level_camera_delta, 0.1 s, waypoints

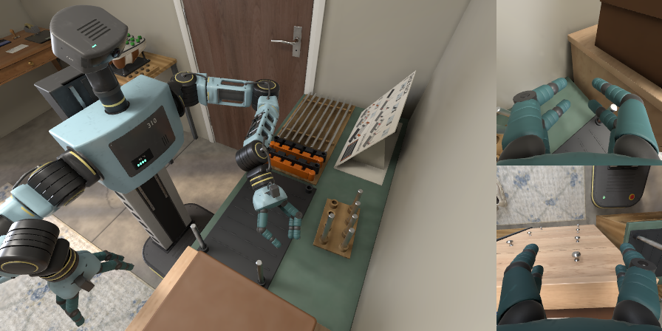R -376 580 167, 0 100 0, 55 0 83, 112, tips 19 -66 131, 19 66 131, -19 66 131, -19 -66 131. L 46 590 275, 32 50 -80, -93 1 -37, 34, tips 19 26 131, 19 -25 131, -19 -21 130, -19 22 130. Base. Camera 835, -6 75 66, 100 7 0

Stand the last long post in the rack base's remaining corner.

R500500500500500500500t500500500i500500500m500500500r500500500 L583513551500487500499t500499500i500500500m500497500r500503501 B501499500
